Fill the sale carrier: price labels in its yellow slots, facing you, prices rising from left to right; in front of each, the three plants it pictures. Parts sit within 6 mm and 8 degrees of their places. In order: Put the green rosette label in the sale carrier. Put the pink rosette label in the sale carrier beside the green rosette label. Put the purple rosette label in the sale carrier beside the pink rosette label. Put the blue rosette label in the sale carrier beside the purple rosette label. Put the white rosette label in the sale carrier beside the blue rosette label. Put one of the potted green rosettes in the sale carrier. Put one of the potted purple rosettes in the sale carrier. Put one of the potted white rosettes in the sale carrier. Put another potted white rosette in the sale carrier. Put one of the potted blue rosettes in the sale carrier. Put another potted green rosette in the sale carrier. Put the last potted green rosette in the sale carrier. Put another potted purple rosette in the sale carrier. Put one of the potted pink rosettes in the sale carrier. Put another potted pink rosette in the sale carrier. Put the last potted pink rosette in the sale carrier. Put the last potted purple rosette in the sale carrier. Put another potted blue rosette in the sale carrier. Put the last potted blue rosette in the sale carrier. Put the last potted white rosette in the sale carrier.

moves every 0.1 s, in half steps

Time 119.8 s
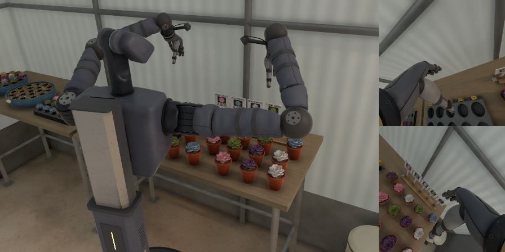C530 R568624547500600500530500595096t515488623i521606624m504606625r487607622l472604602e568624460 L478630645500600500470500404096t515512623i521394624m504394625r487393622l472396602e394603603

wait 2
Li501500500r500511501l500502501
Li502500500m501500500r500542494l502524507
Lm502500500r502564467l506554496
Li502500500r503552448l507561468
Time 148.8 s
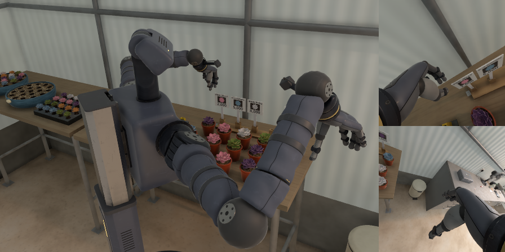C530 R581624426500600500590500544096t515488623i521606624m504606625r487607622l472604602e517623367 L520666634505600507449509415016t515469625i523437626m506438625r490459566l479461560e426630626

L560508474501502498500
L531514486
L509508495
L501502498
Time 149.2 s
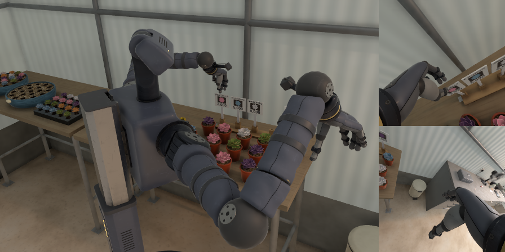C530 R581624426500600500590500544096t515488623i521606624m504606625r487607622l472604602e517623367 L529668630506600508448510415016t515469625i523437626m506438625r490459566l479461560e435629627

hold
L500500500
L500502500
L500512500502502501500
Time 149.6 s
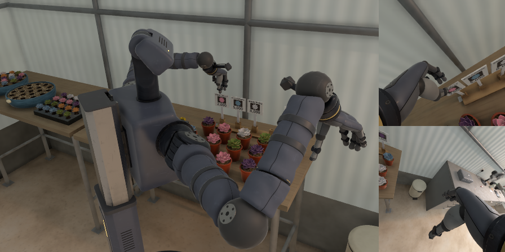C530 R581624426500600500590500544096t515488623i521606624m504606625r487607622l472604602e517623367 L529668630506600508448510415016t515469625i523437626m506438625r490459566l479461560e435630627

L500524500
L500542500
L500556500t500495500i500505500m500504500
L500548500t500494500i500506500m500505500
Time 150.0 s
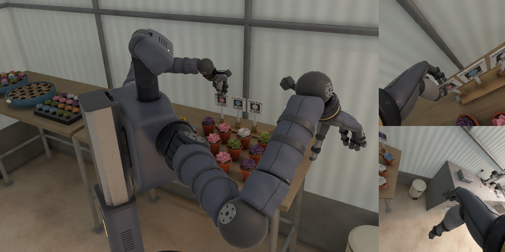C530 R581624426500600500590500544096t515488623i521606624m504606625r487607622l472604602e517623367 L529677630505599509447510416015t515468625i523438626m506438625r490459566l479461560e435632627

L500530500t500494500i500506500m500505500
L500514500t500494500i500506500m500505500
Lt500495500i500506500m500505500
Lt500495500i500506500m500505500
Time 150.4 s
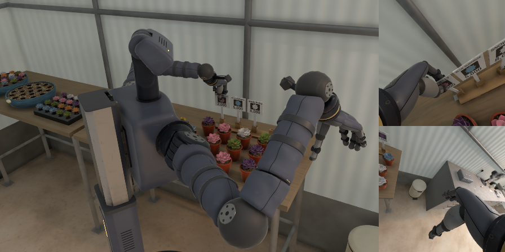C530 R581624426500600500590500544096t515488623i521606624m504606625r487607622l472604602e517623367 L530681630506599509447510416001t515461625i524445626m506445625r490459566l479461560e435633627

Lt500497499i500503499m500501500
Lt501491497i499505498m500502498l500500499
Lt502485494i498506497m500505497r500500497l500500497
L500498500t502482493i498508496m499507496
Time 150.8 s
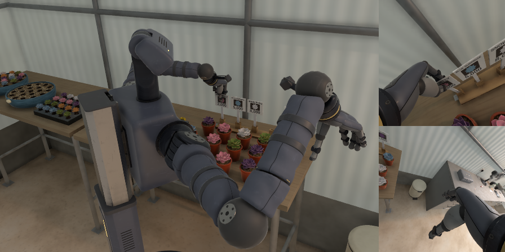C530 R581624426500600500590500544096t515488623i521606624m504606625r487607622l472604602e517623367 L530681630506599509447510416000t515460625i524447626m507445625r490459565l479461558e435633627

L500486500i498509496r500500497
L500470500m499508496r500500497l501499498
L498448499l501499498
L495430497i497509497r500500497l501499498
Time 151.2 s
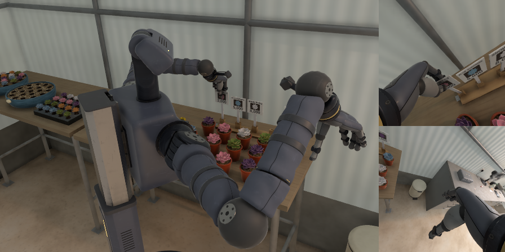C530 R581624426500600500590500544096t515488623i521606624m504606625r487607622l472604602e517623367 L529675630506599509447510416000t515459624i525447625m506445625r490459561l479460555e435632627

L474426490r500500497l500500498e484476497
L447430485499500502500
L424448496r500499497l500500498
L409470513
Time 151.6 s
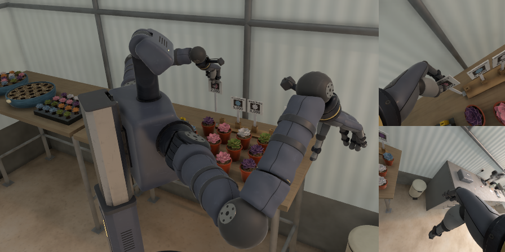C530 R581624426500600500590500544096t515488623i521606624m504606625r487607622l472604602e517623367 L519660628505600509447510416000t515459624i524447626m506446625r490459558l479460553e426629626

L405486531
L407494544499500502500r499499499l500499499
L409500549
L413500551499500502500
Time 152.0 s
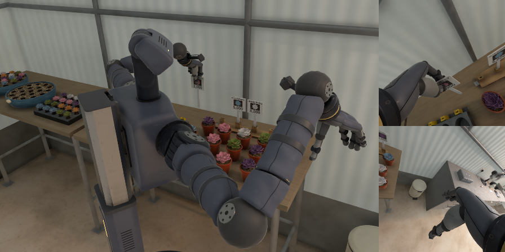C530 R581624426500600500590500544096t515488623i521606624m504606625r487607622l472604602e517623367 L498658637505600508447509416000t515459624i524447626m506446625r490458556l478459552e404633619

L413500551e426528455
L412500553
L412500553497500501500
L412500553
